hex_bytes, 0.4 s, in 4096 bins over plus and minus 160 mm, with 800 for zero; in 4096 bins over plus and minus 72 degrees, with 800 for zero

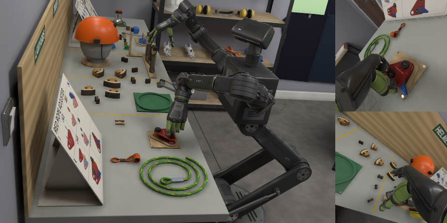R 40 579 1965, 0 100 -1, -100 0 -9, 96, tips 15 -12 123, 21 106 124, 4 106 125, -13 107 122, -28 104 102. L 109 777 1384, 1 100 0, 24 0 97, 18, tips 17 -24 106, 17 -70 108, 6 -44 73, -10 -41 64, -22 -40 57. Base. Camera 1659, 5 44 90, 99 -12 0

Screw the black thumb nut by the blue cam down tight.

7FD8048028008008000008008008008008008008008008008008008008008008008108177E97F87FF4E2D0380080080080080080080080580D8017FD81E80C80380F800800800
